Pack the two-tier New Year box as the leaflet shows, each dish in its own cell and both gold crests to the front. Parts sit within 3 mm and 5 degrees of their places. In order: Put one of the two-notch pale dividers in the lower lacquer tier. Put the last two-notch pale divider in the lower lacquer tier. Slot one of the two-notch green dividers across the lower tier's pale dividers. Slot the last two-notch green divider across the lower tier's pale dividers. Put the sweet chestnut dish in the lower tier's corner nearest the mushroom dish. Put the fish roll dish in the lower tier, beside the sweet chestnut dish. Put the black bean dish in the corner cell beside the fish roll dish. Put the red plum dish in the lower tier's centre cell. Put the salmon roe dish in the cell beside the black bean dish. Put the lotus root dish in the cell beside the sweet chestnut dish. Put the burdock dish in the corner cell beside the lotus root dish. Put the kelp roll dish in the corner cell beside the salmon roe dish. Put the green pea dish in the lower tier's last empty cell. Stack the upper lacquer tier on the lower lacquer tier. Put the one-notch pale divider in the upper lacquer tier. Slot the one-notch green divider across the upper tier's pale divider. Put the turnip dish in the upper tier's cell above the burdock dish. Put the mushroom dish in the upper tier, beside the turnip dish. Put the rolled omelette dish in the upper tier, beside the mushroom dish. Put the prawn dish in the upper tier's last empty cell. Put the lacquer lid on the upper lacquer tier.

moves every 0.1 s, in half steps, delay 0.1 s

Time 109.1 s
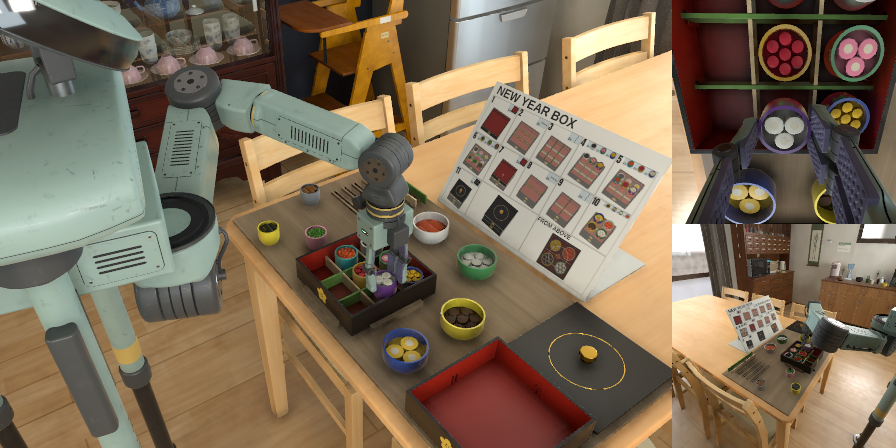C537 R517682453501600501583499555045e436611492

R500522500
R500510500
R500504500
hold
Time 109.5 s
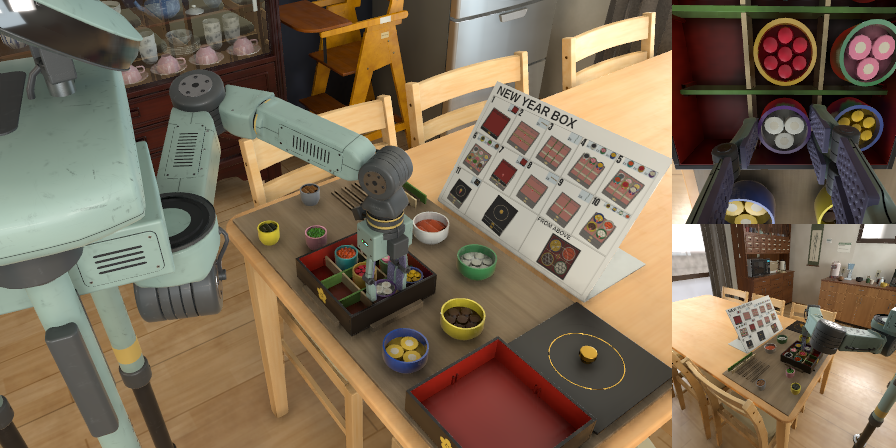C537 R517687453501600501583499555045e436613493

hold
R500502500500500500510
R500502500500500500504
hold
hold
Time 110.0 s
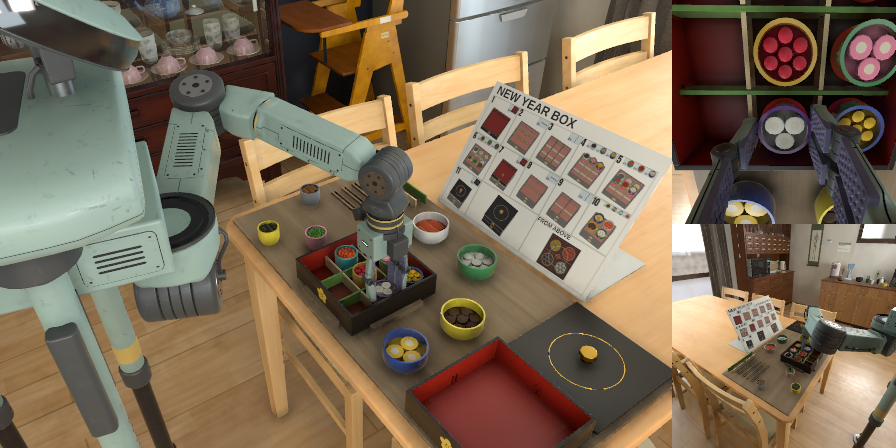C537 R517687453501600501583499555048e436613493

R500492500
R500482500
R499466502500500500512
R499450504
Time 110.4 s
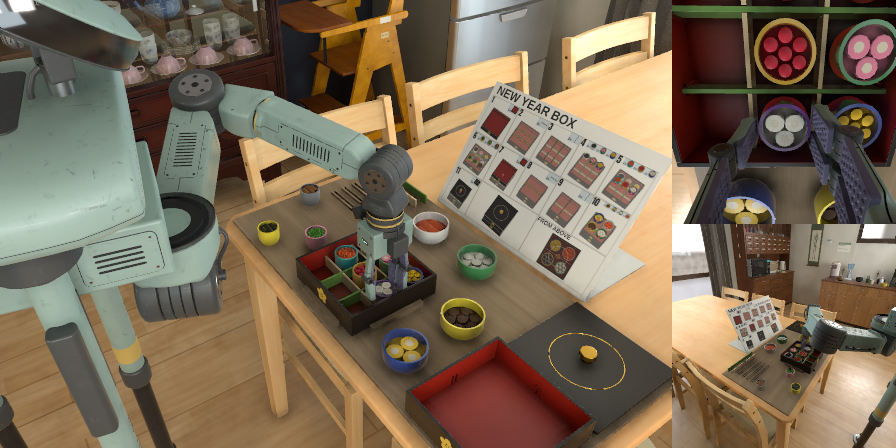C537 R517686453501600500583499555049e436613492

R494452515500496500500
R486472532500490500500e468498496
R474490558500484500500
R465498584500478500500
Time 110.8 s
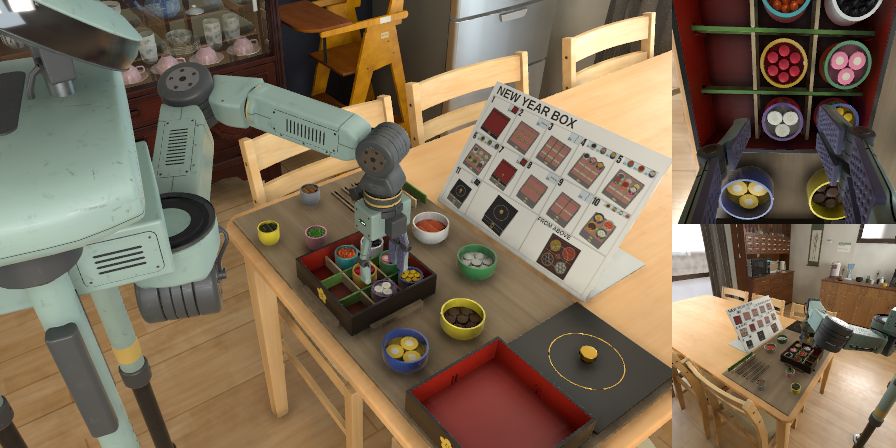C537 R515677456501600501581499558061e432609491

R456500599499472502500
R452502609499468502500
R451502613500468500500
R450500615500468500500e444514485
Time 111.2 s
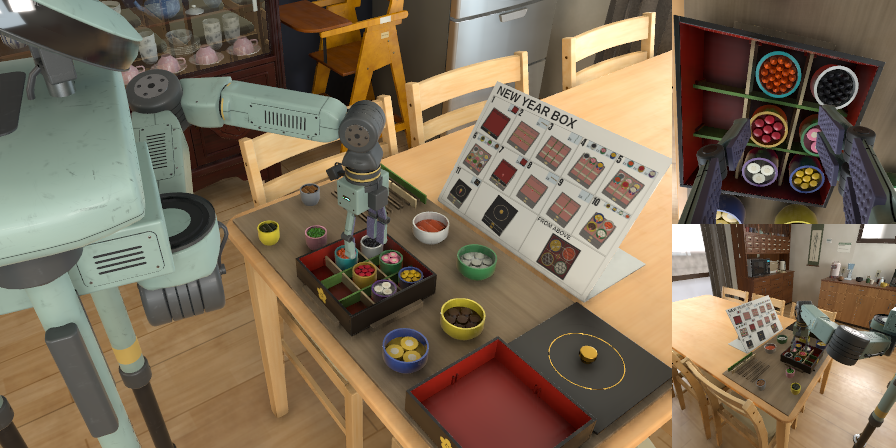C537 R507677476500600500569500573061e417611489

R448500616502468501500e454514488
R451500613502470501500
R452500614502468501500
R451500616502468501500
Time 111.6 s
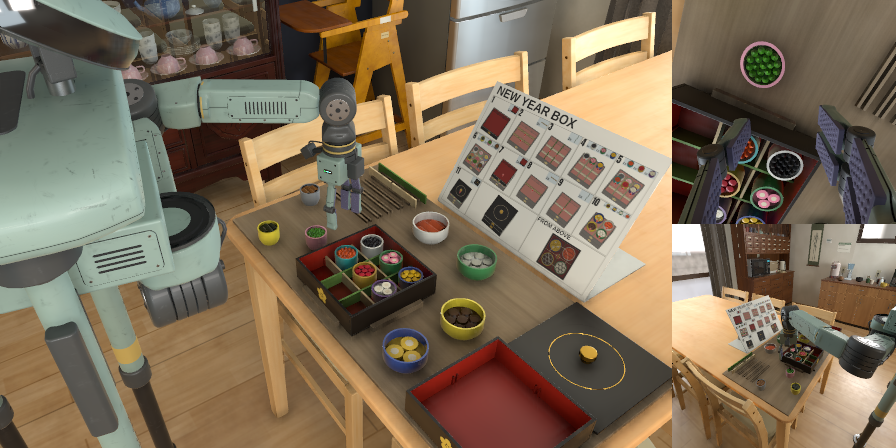C537 R496677500500600500551500586061e406614486

R452500614502468501500
R452500611502468501500
R453500607502470501500
R460500595502474501500
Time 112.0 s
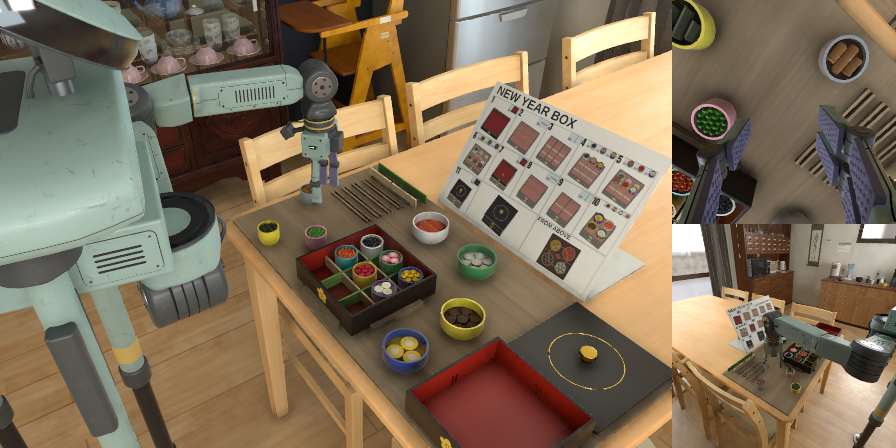C537 R486677524500600499529501596061e404615485

R473500570503480500500
R482502544503488500500
R492508521502494501500e504512505
R498514509502498501500
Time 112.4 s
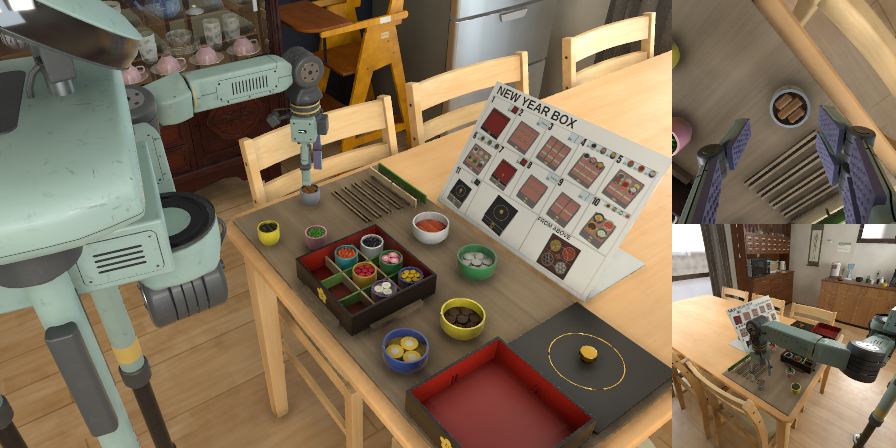C537 R479677540500600499514501599061e406617486

R503514502
hold
R501500498
hold
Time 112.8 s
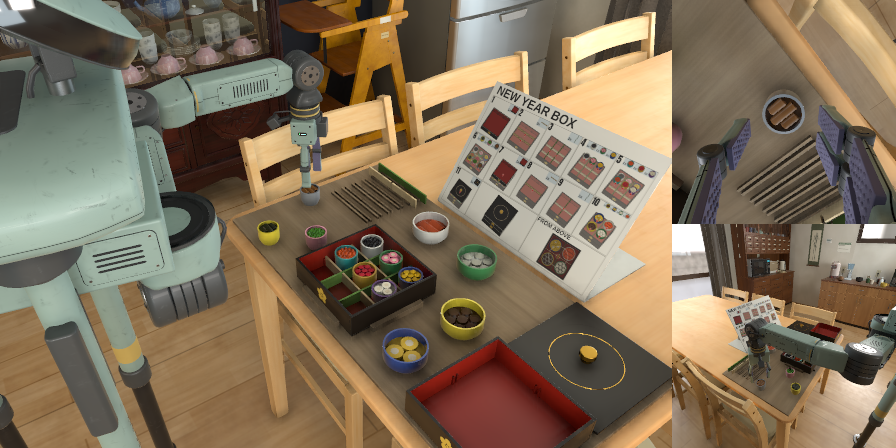C537 R478680541500600500513500599061e406619487

hold
R500502500
R500508500
R500520500
R498530499
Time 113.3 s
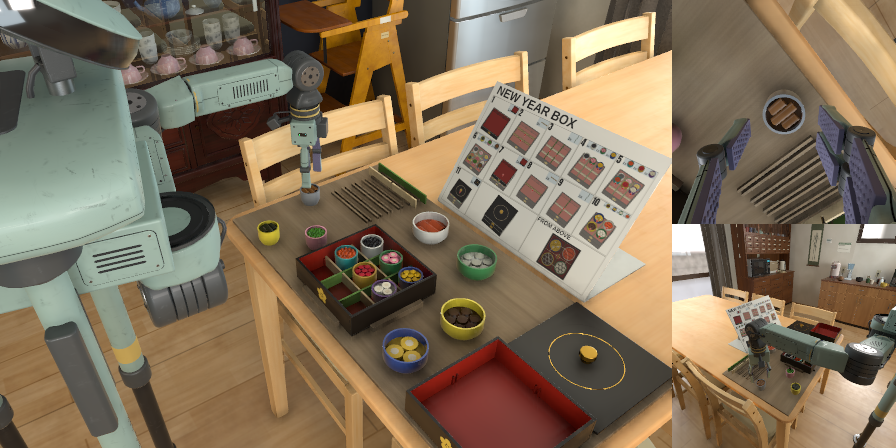C537 R478680541500600500513500599061e406619487

R498536499
R498534499
R500524500
R500512500500500500479
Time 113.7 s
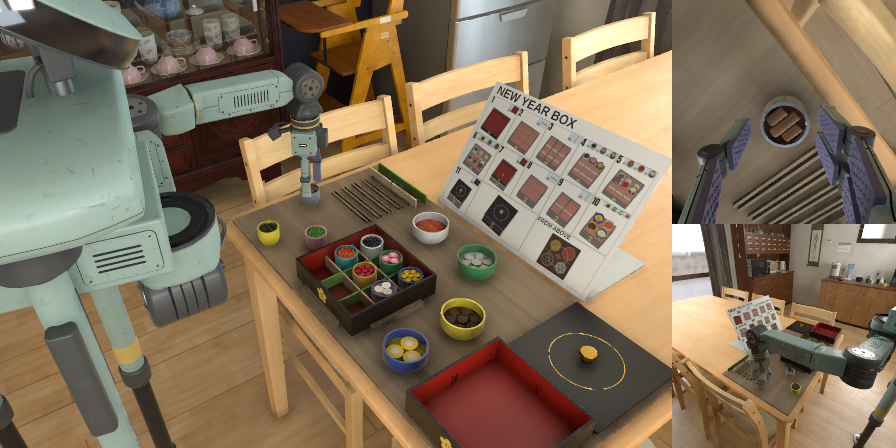C537 R478687540500600500513500599061e405622488

R500506500
hold
hold
hold
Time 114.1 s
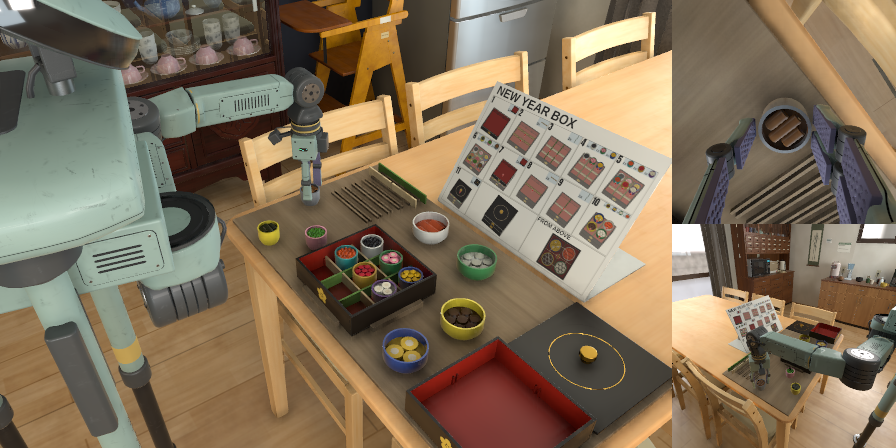C537 R478689540500600500513500599048e405623488

hold
hold
R500500500500500500492
hold
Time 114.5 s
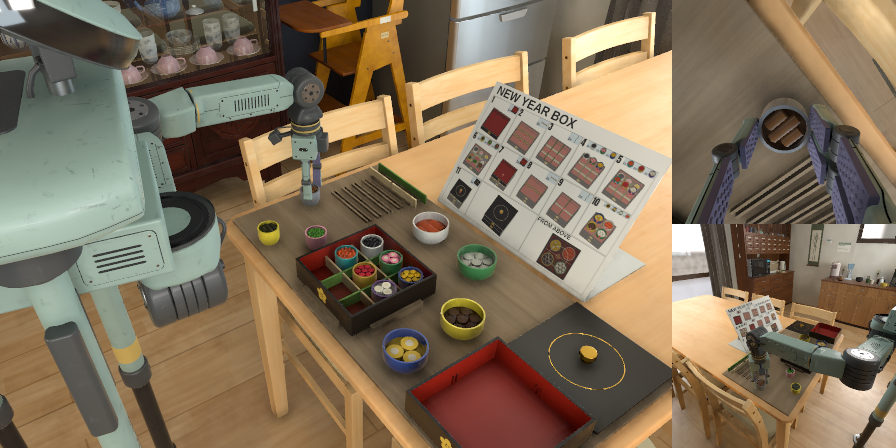C537 R478689540500600500513500599045e405623488

hold
R500488500
R500472500
R500444500500502500500
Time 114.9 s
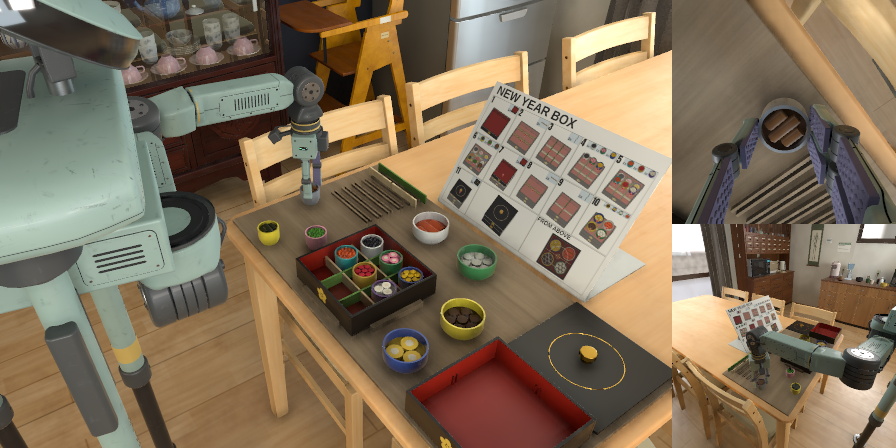C537 R478687540500600500513500599045e405622488

R501422496500508500500
R504426488500524500500
R508446476498546499500
R510474463497572500500
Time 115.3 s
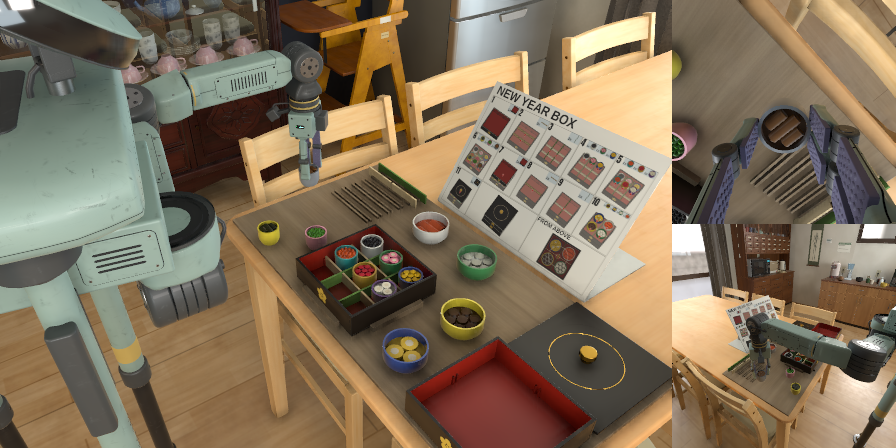C537 R479674539500600500525500597045e406616486

R514490451497594500500
R515500446497602500500
R515500444497606498500e489524502
R515500444495608496500
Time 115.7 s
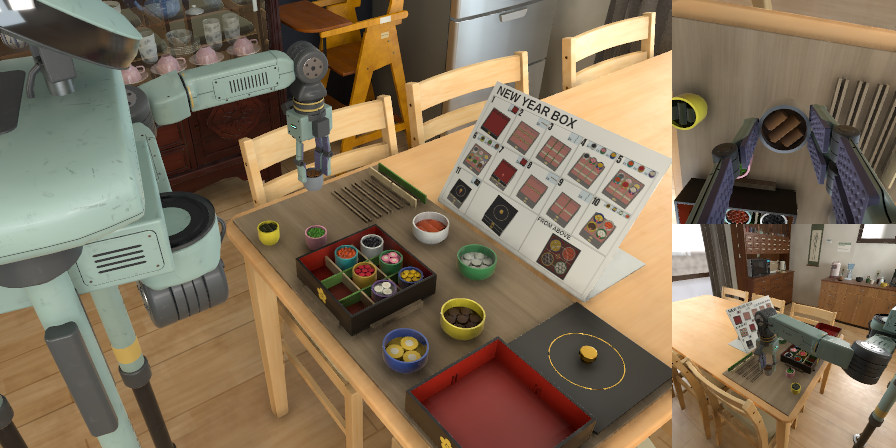C537 R482671528499600499580501560045e404616485

R516500442495612496500
R516500442497614498500
R516500445497610498500
R516500442495612496500
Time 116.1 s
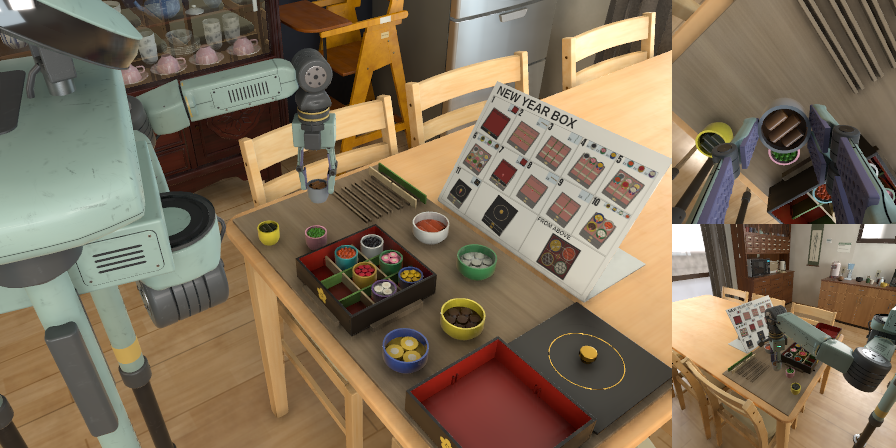C537 R485671516500600497598500483045e401621486

R516500442495612496500e503506502
R516500442496612495500e501492498
R516500442496610495500
R516498445495608494500
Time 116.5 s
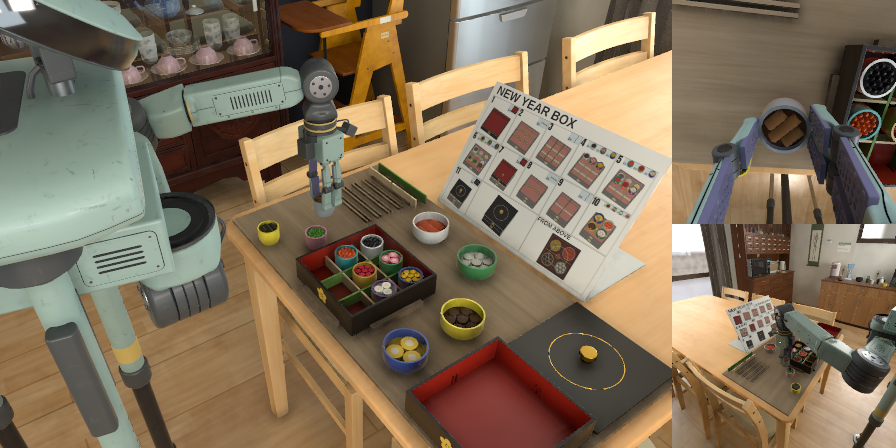C537 R488671504499600495555496417045e402622486

R517500443495612494500e508498503
R516500442495610494500e508496503
R514500441496610492500e509502504
R515500444494612491500e509500504
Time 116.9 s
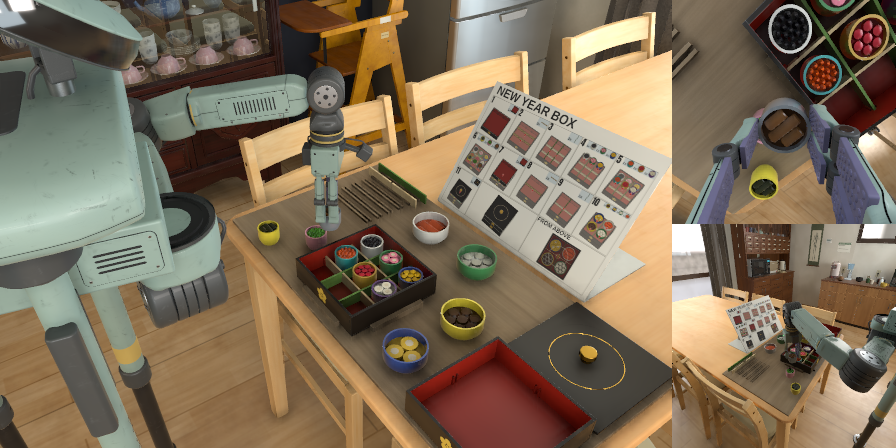C537 R491671492499600493478493403045e403623487

R515500444494612491500e512506507
R516498445496608492500e520520513
R516500442496610492500e520504510
R516500445494608491500e521498508
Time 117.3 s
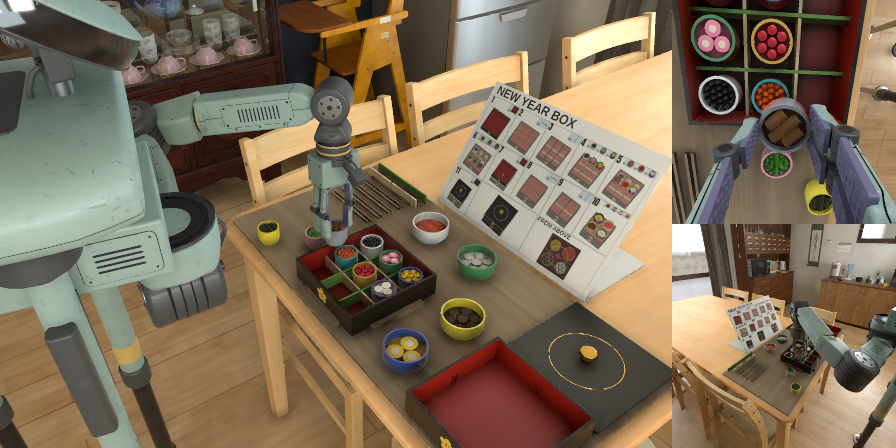C537 R495671480499600491414494450045e406625489

R516500442496610489500e523518512
R516500442494610488500e523506510
R516500442494610488500e527506510
R516498445496608489500e534518515
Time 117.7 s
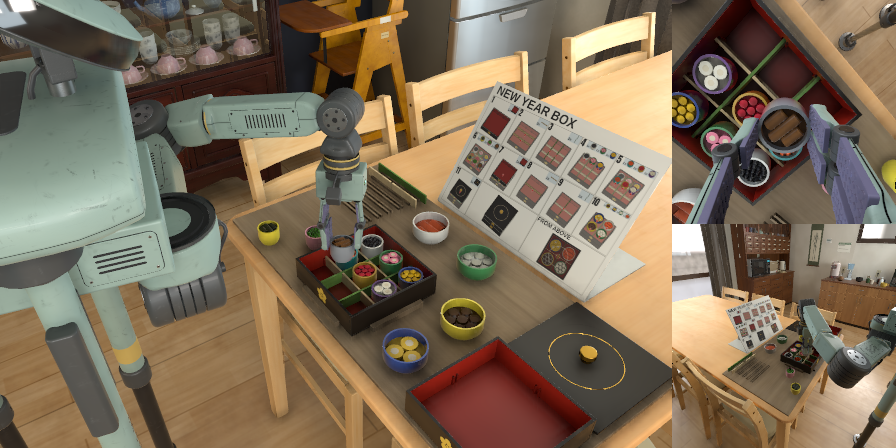C537 R498671468498599489404501528045e411626491

R516500445497608488500e532504511
R515500444495608486500e536504509
R513500445494606488500e542524514
R514500448494600488500e549536514
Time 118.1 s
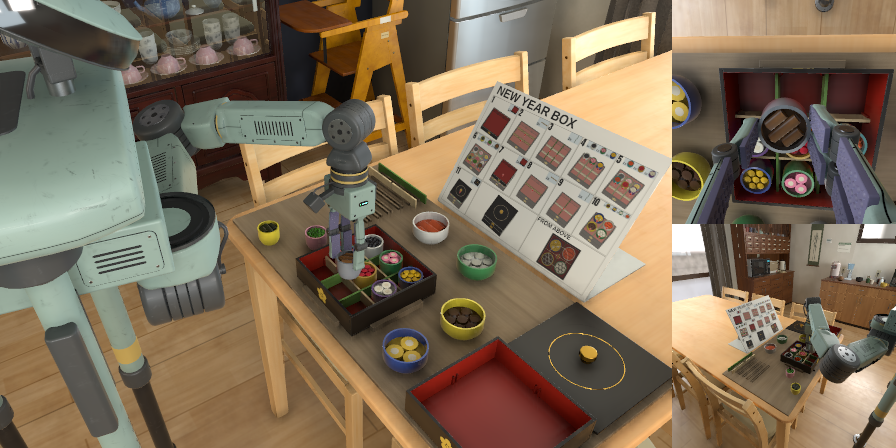C537 R501671455498599488453510588045e418627493

R513500455496588489500
R509502467497564490500
R506504479498538493500
R502510491498518499500
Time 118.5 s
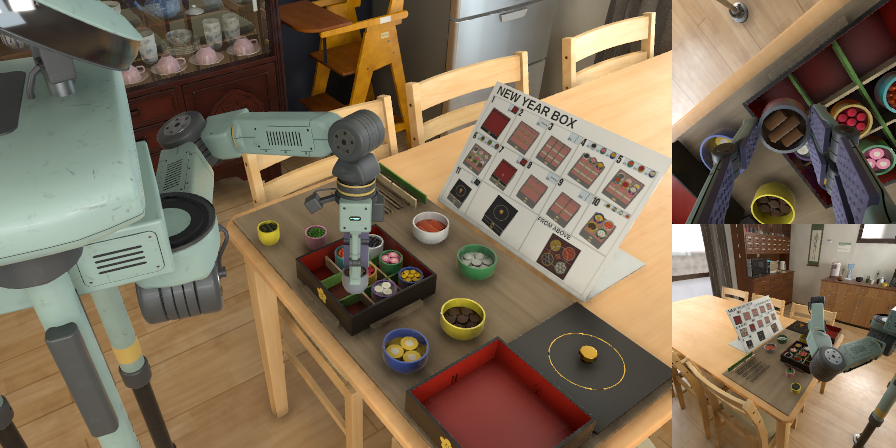C537 R504671447498599486508514599045e427634496

R500514497
R500510500500500500500
hold
R500500500
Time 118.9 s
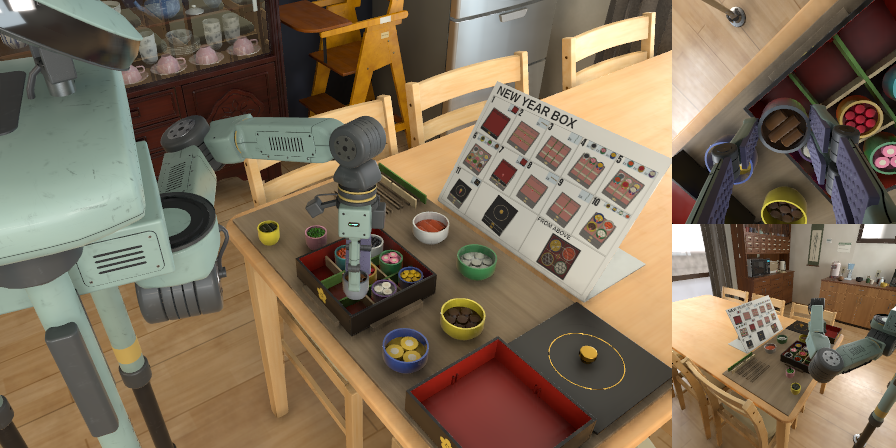C537 R504674446498599486513514598045e428637496

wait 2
R500502500
R500508500
R502518501
R502528501
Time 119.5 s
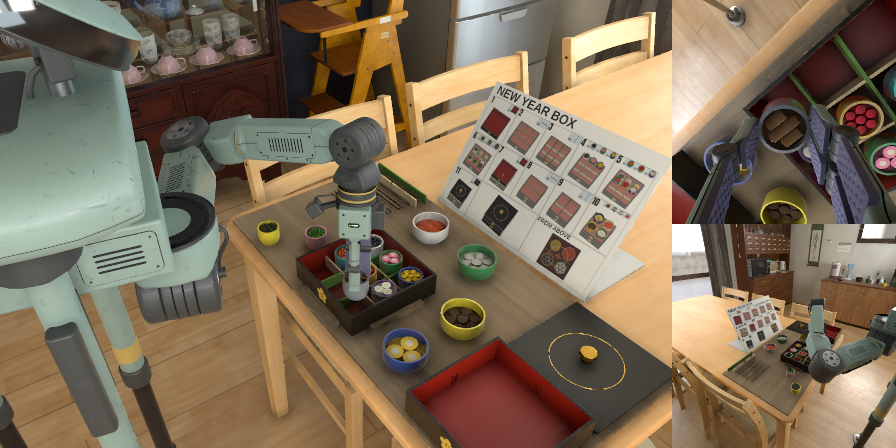C537 R504675446498599486513514598045e428638496

R501536498
R501538498
R500538500
R499532502
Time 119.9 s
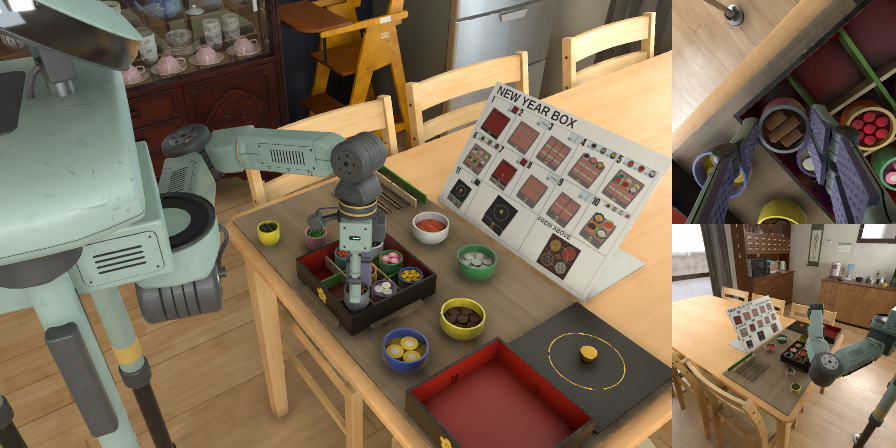C537 R504682446498599486513514598045e427641496

R500522500
R500510500
R500504500
hold
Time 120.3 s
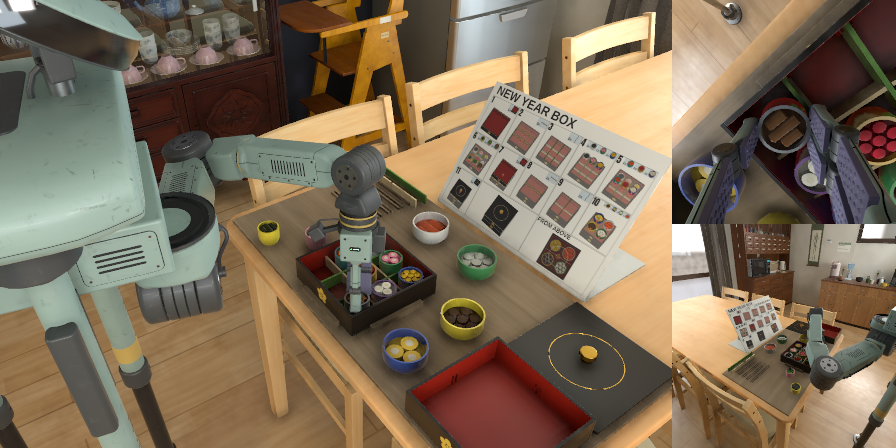C537 R504687446498599486513514598045e427644496

hold
R500502500500500500510
R500502500500500500504
hold
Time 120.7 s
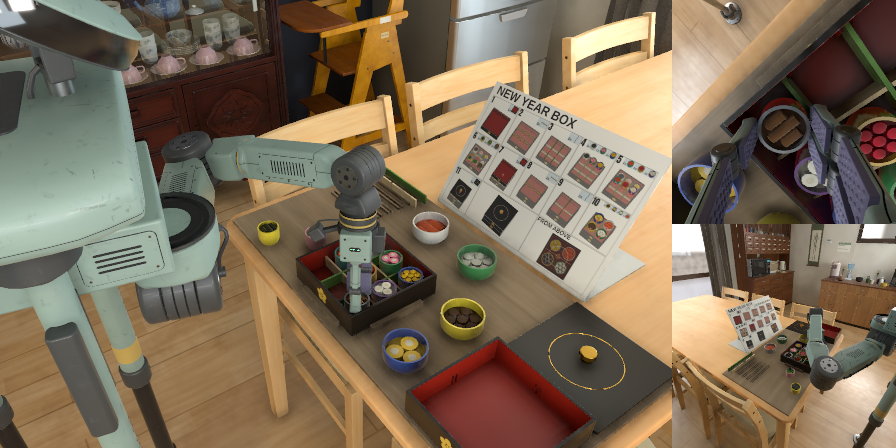C537 R504687446498599486513514598049e427644496

hold
R499496502494500501500
R500492503483500502500
R499492504480500503500
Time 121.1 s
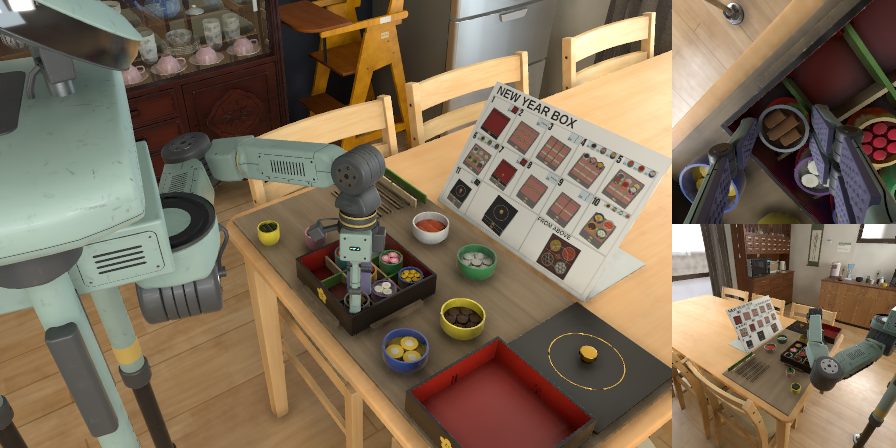C537 R504686447498599483513517598049e426645495

R500496503
R500498500497500500483
hold
hold
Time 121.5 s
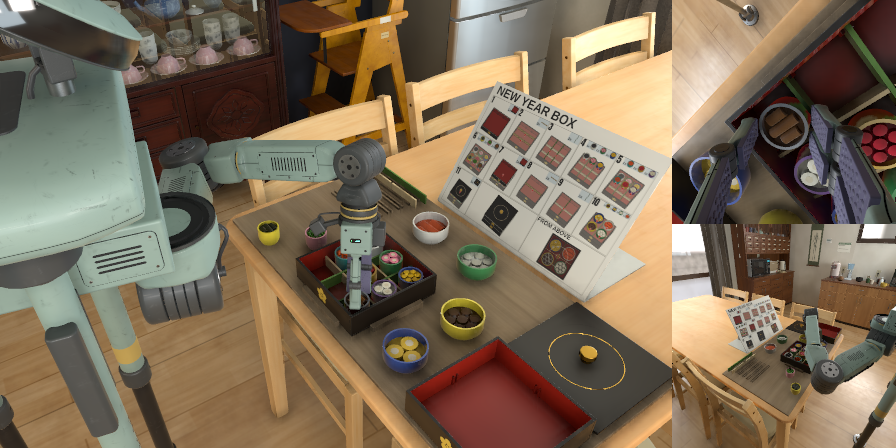C537 R504685447497597476513524596046e425647495

hold
hold
hold
R500494500
R500482500
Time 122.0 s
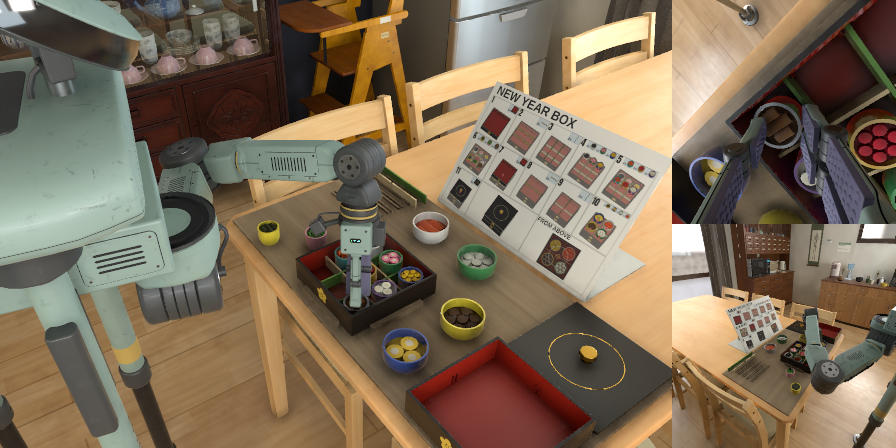C537 R504685447497597476513524596032e425647495

R500478500e507496500
Re510530500
Re521558496
Re525568494
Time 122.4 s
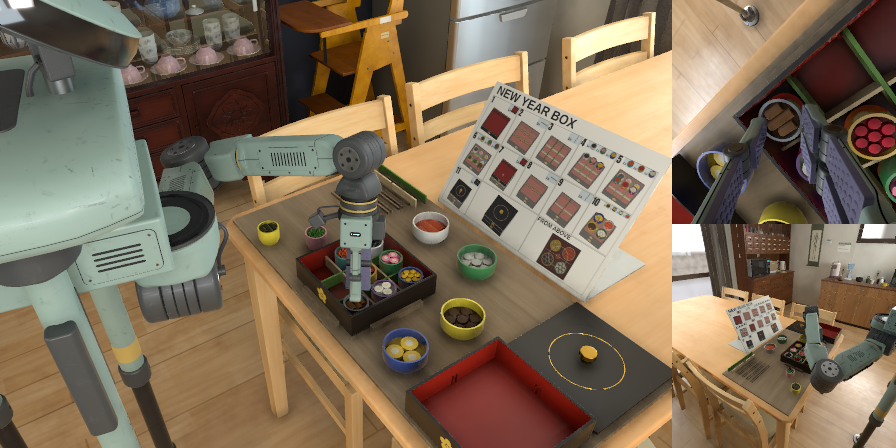C537 R504682447497597476513524596032e426648495

Re523562492
R500496500500500500529e527554490
R496480505500498500500e508504499
R492466511502494501500e487450508
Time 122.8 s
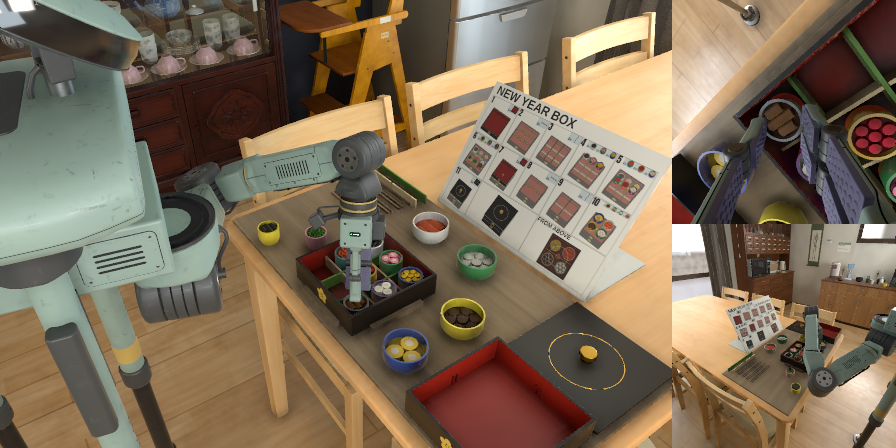C537 R504682447497597476513524596033e431662493

R477472528504478505500e444422508
R461490549503460510500e412410494
R444500568504436515500e381398479
R434500578507418518500e374386461
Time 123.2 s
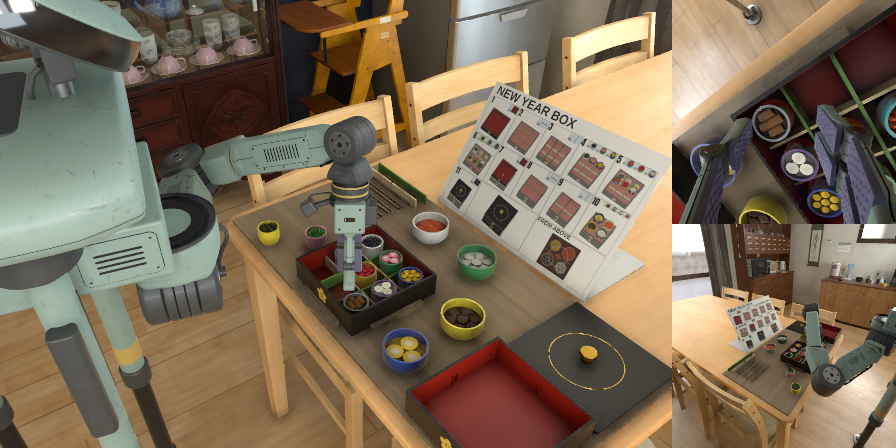C537 R499677453497597477497523597061e421648494

R431500583508408519500e389412452
R431498586508404519500e405440450
R430500587506402519500
R430500585507402518500
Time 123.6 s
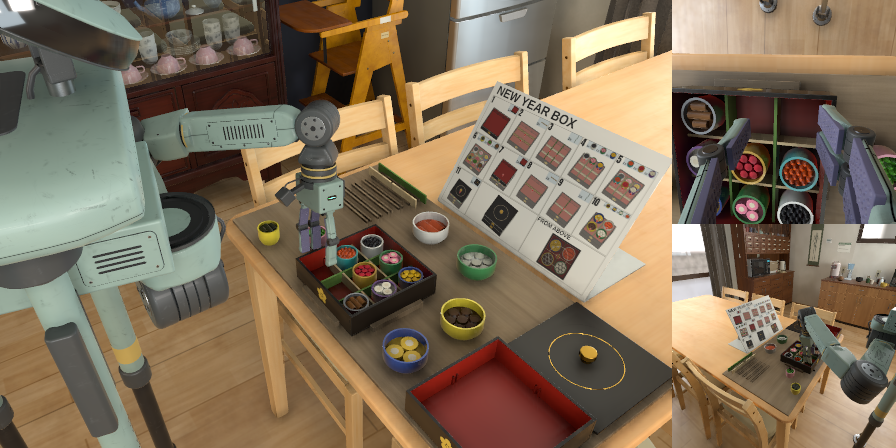C537 R485677470498598480436514575061e397630485

R430500585508402519500
R431500583510404517500
R432500584508404516500
R433500580506400515500e469464462
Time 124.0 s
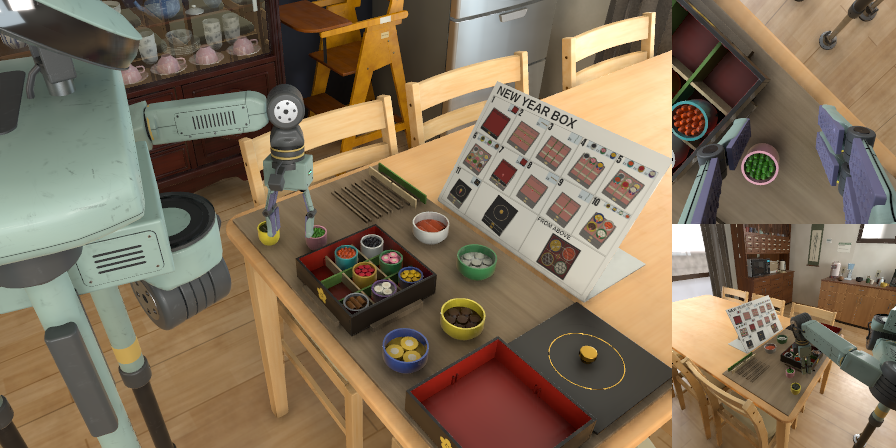C537 R470677488498599484401500514061e384623475

R444498568508400513500e476484472
R460498550509402514500e480540493
R477500530508402513500e487578508
R489502514507400510500e494570508
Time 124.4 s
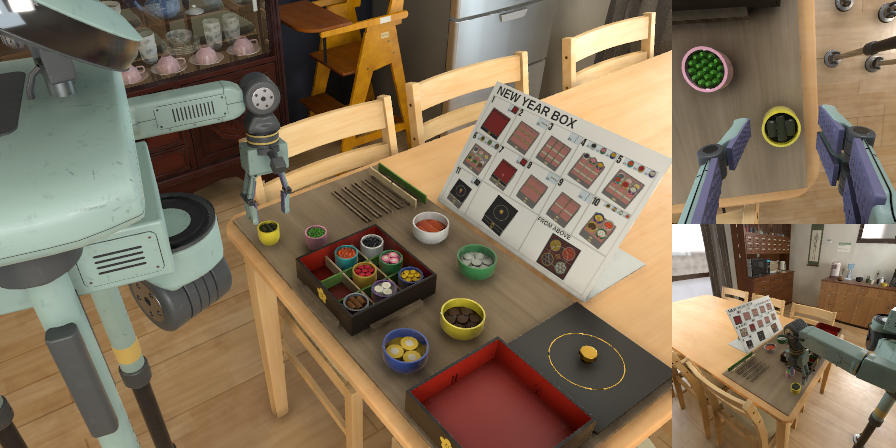C537 R458677502499599487417492445061e379622470

R498502503507400510500e499542504
R500500500507400510500e502528504
R502500501507400508500e500526503
R500500500505402506500e499526502
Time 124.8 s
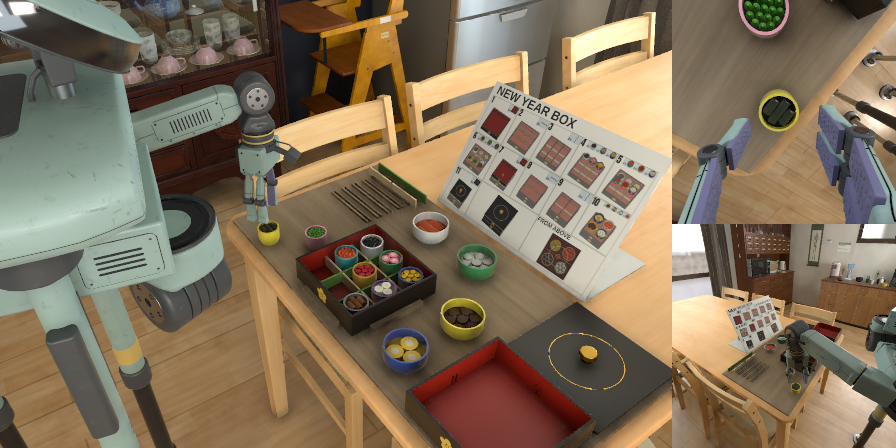C537 R457677504499600492477492403061e378634471

R500502500505402506500e497526500
R501502498506400505500e500526503
R500500500506402505500e502526501
R500498500505400504500e503522502
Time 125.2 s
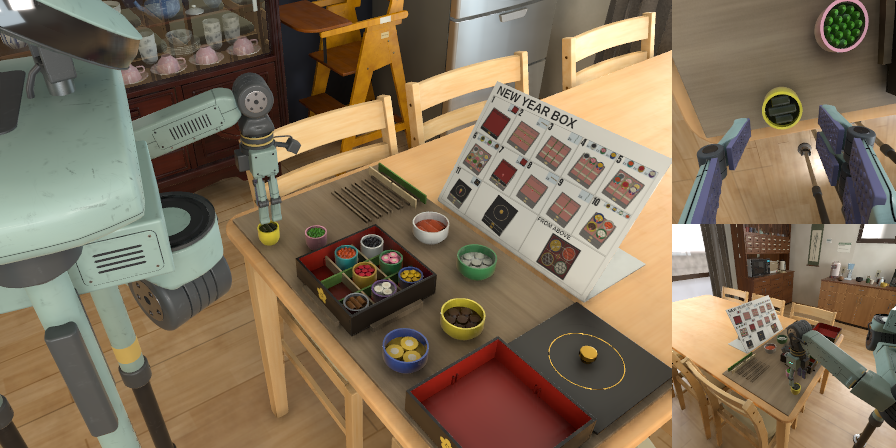C537 R457677504500600496547496412061e378639471

R502500501504408501500e500520500
R502500501504424501500
R500504500503444500500
R500504500502468501500e503516502
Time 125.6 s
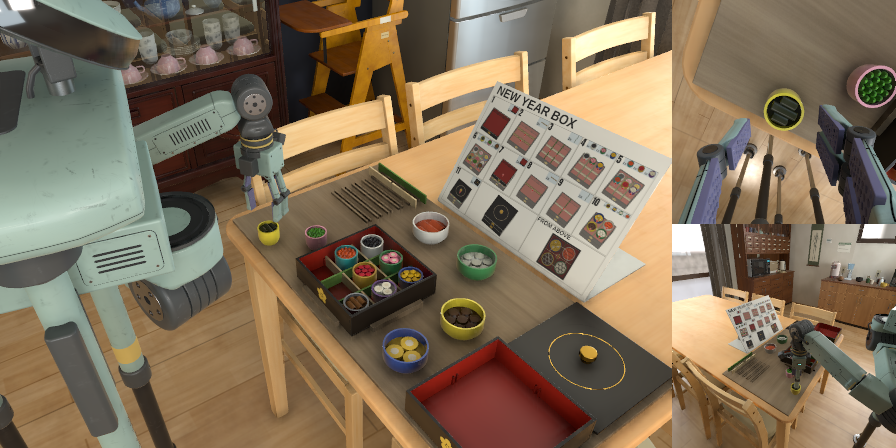C537 R457677504500600499591500459061e378642471

R498510499500486500500
R501514498500496500500
R500510500
hold
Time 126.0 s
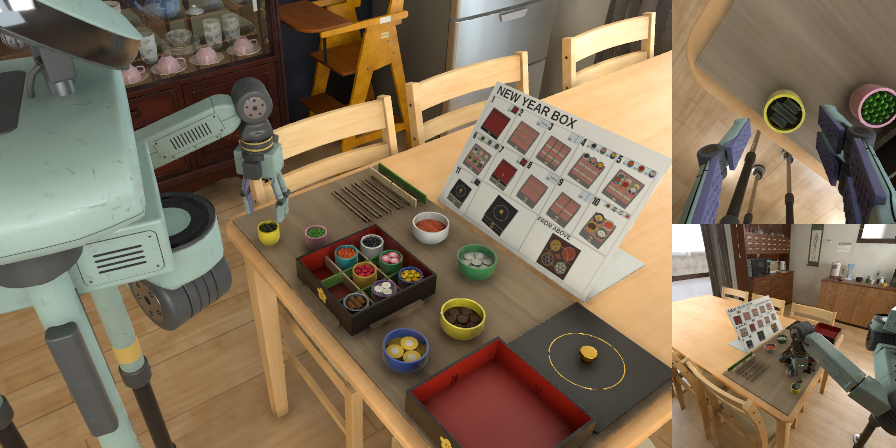C537 R457679504500600500596500474061e378645471

R500502500
hold
hold
R500502500
R500508500
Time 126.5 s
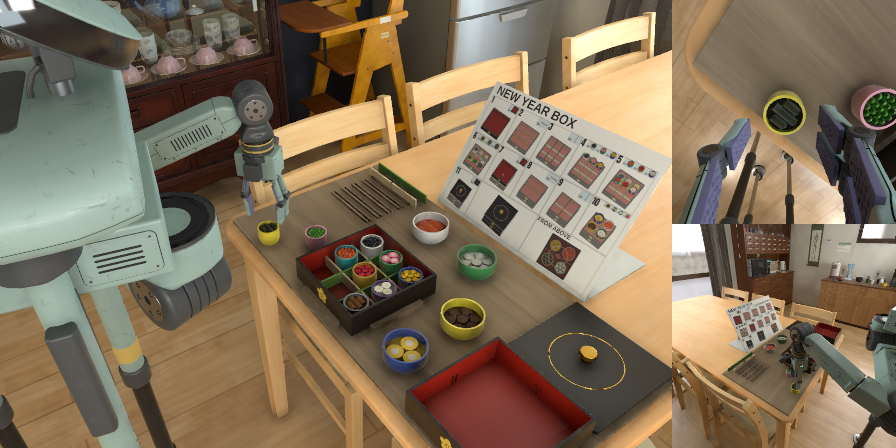C537 R457680504500600500596500473061e378646471

R500520500e503532500
R501530498e506542499
R501534498e501534496
R500532500e499534494
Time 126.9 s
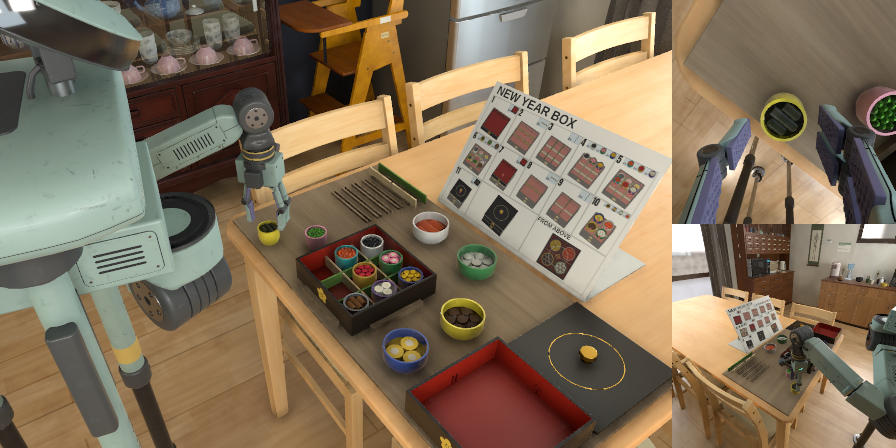C537 R457684504500600500596500473061e378651471

R500524500e501532496
R500514500500500500479
R500506500
hold
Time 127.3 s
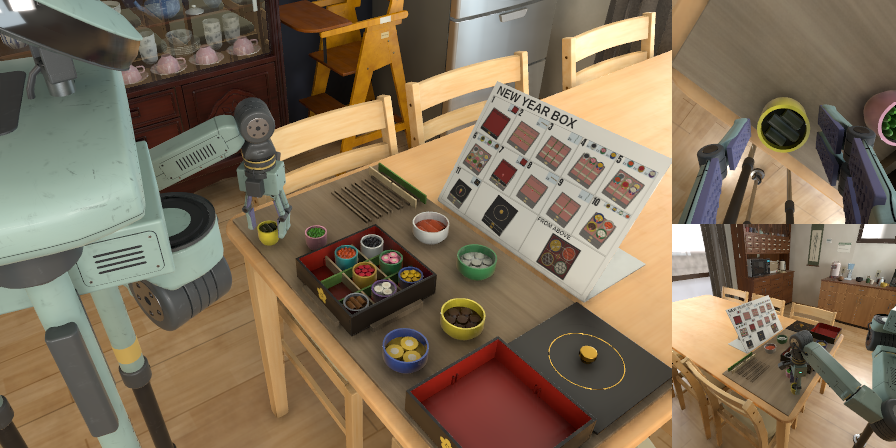C537 R457689504500600500596500473059e379656470

hold
hold
hold
hold
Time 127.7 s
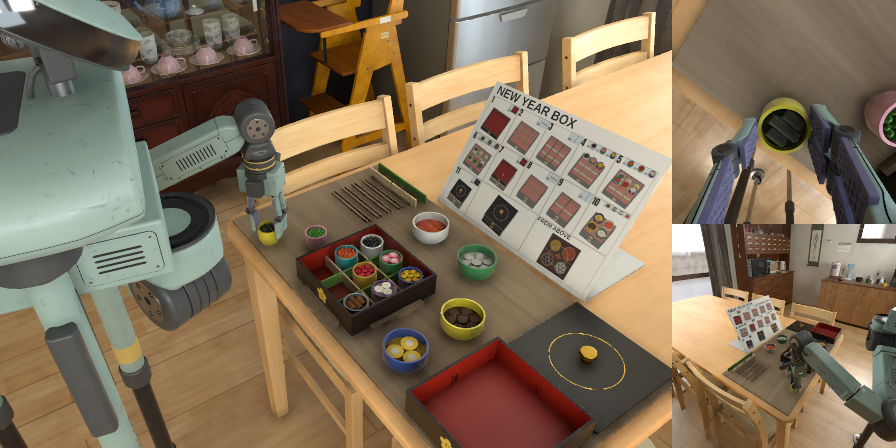C537 R457689504500600500596500473045e379656470

R500500500500500500492
hold
hold
R500490500e499486502
R500474500e495466504
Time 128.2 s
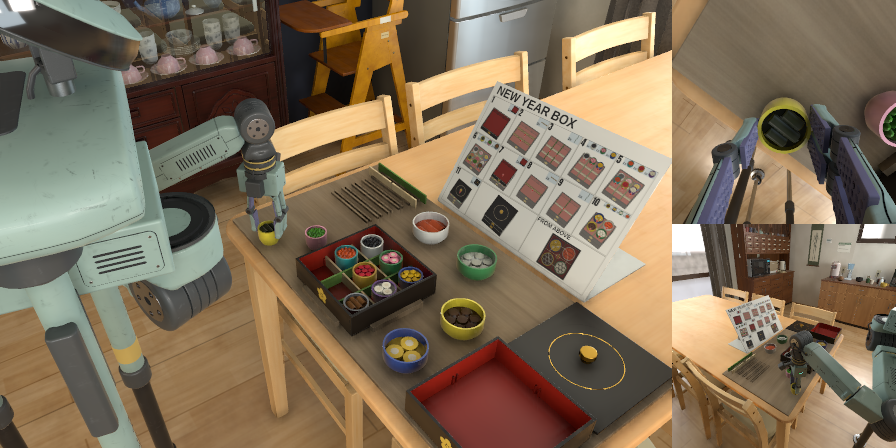C537 R457689504500600500596500473045e379656470

R501444498e497440508
R505422494e495414506
R517426480500500503500
R536446462502500504500e512386507
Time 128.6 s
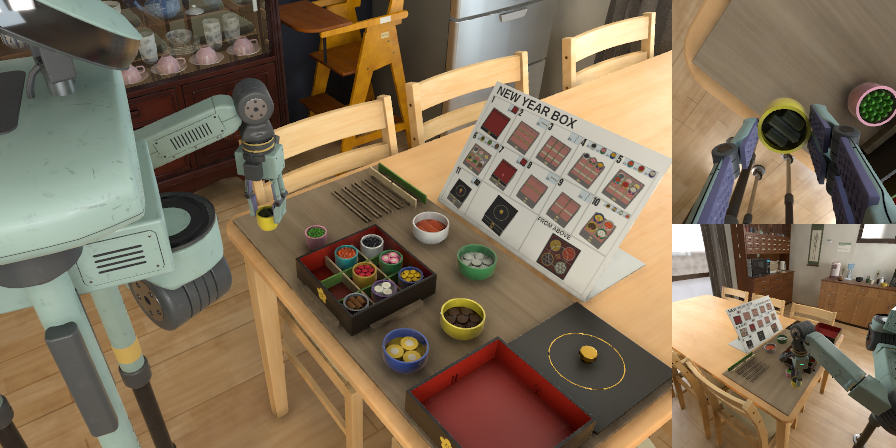C537 R458677503500600500596500474045e378644471

R558472439502500507500e524368508
R571488421501500508500e546394522
R580500412501500508500
R582502409501500508500
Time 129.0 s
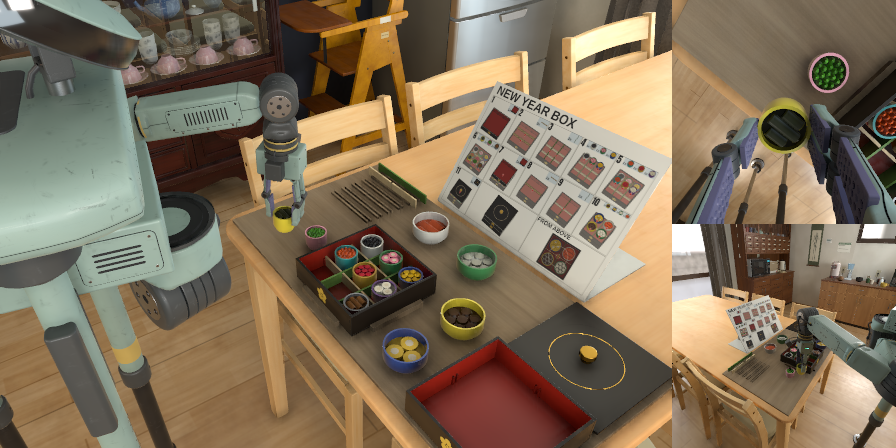C537 R471671490494600502596506473045e384622474

R577500413501500508500
R568500426500502507500
R549502447499502504500
R528504469500500503500
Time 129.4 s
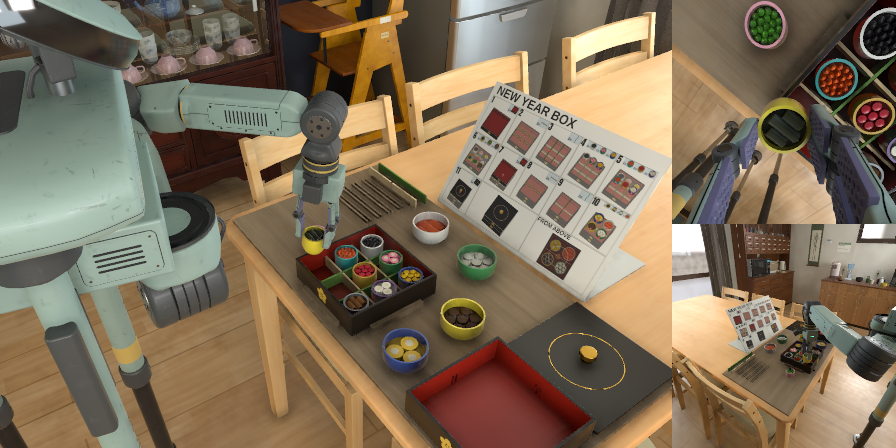C537 R486671473488599504595513473045e402613484

R512510487
R504516495
hold
hold
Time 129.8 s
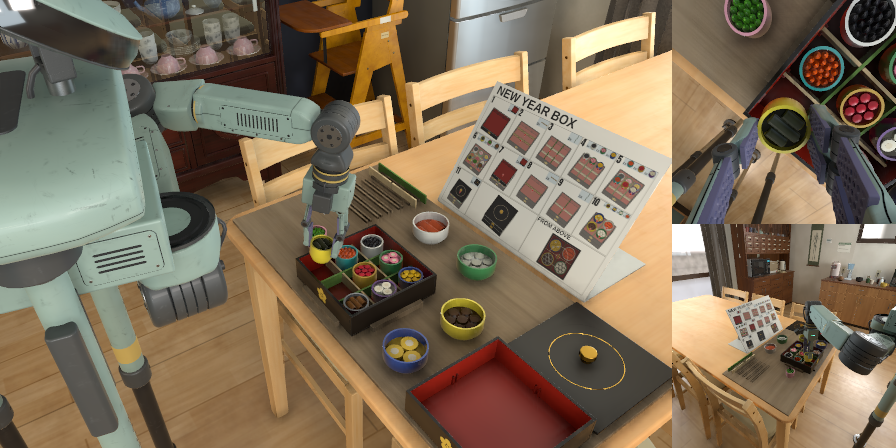C537 R488674470487599504595514473045e408611486

R500500500
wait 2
R500502500
R500506500
R500518500
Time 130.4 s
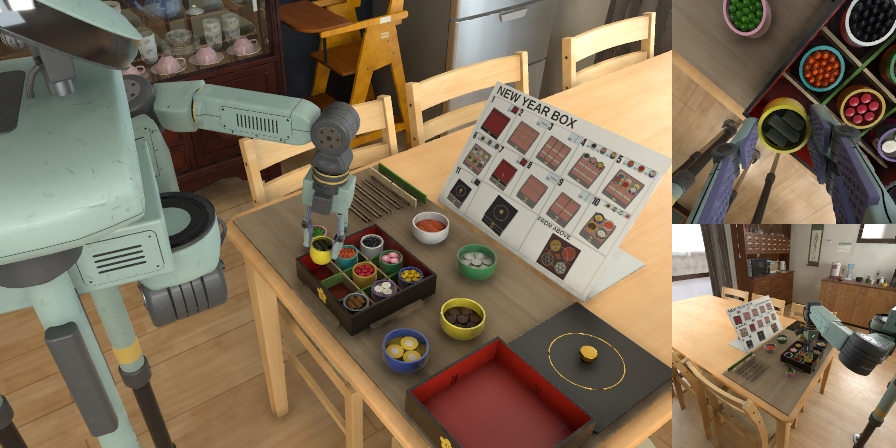C537 R488674470487599504595514473045e408612486

R500528500
R500536500
R500538500
R500538500
